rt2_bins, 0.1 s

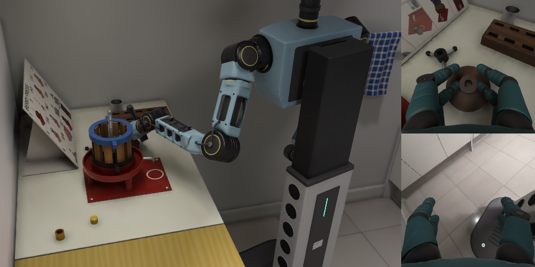R 44 -235 602, -51 -47 -72, -56 82 -13, 112, tips 19 -66 131, 19 66 131, -19 66 131, -19 -66 131. L 433 476 872, 74 20 -64, 26 -97 0, 29, tips 18 22 131, 19 -23 131, -19 -22 131, -19 23 131. Base. Camera -1047 1082 1857, 72 -46 -52, -52 -85 3

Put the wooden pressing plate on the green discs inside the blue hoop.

0 128 128 128 128 128 128 0 128 128 128 128 128 128 128 128 128 128 128 128 123 131 145 128 128 128 189 128 128 128 128 128 128 128 128 128 128 128 128 128 128 128
